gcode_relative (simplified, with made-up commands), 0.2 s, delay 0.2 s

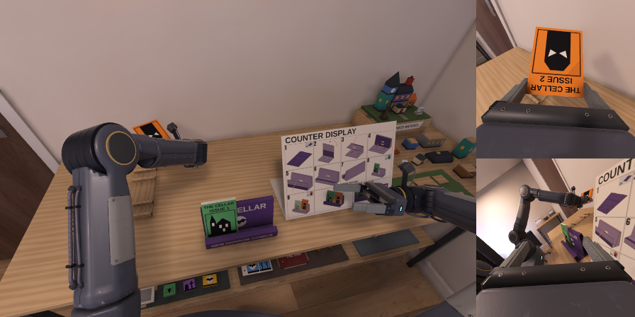R 426 -271 992, 0 100 1, 88 1 -48, 110. L 665 323 920, 52 72 -45, 76 -63 -13, 105. Base. Camera 55 3 1481, 71 4 -70, 6 -100 0

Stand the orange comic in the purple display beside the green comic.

T2 G91 G1 X-6.2 Y-29.2 Z21.5 A5.7 B3.0 C-14.0 S98.8
